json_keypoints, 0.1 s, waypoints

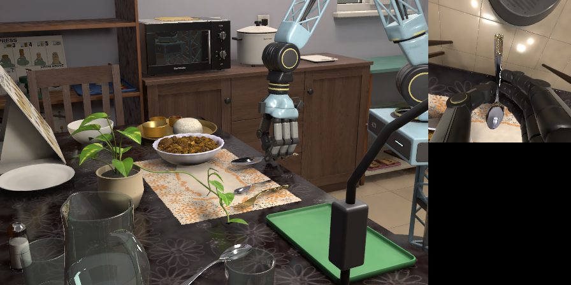R 537 117 31, 7 7 -100, -51 86 2, 3, tips 0 -17 175, 30 10 177, 0 9 177, -30 9 178. Base. Camera 782 1501 500, -5 -95 -30, -100 6 -1
{"arm": {"points": [528.8, 108.5, 150.5, 542.9, 106.7, 30.8, 530.9, 126.7, 31.4], "thumb": [0.0, -17.2, 175.4], "index": [30.3, 10.4, 177.4], "middle": [0.0, 9.5, 177.4], "ring": [-30.3, 9.5, 177.7]}, "base": [0.0, 0.0, 0.000]}

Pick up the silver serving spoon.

{"arm": {"points": [529.8, 108.3, 148.5, 543.0, 107.7, 28.8, 532.8, 124.9, 29.3], "thumb": [0.0, -8.3, 172.1], "index": [30.3, 6.9, 176.0], "middle": [0.0, 6.4, 176.2], "ring": [-30.3, 5.2, 176.0]}, "base": [0.1, 0.0, 0.000]}
